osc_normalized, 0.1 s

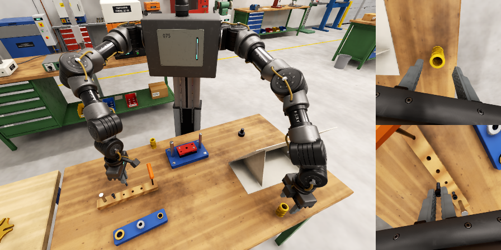R 602 -200 976, 0 0 -100, 100 9 0, 10. L 631 471 951, 0 -1 -100, 98 21 0, 55. Base. Camera 987 121 1624, -76 -8 -64, -10 100 -1

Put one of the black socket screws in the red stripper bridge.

[-0.085, 0.078, 0.125, -0.002, -0.006, 0.140, 0.99, 0.000, 0.000, 0.000, 0.000, 0.000, 0.000, 0.00, 0.000, 0.000, 0.000]
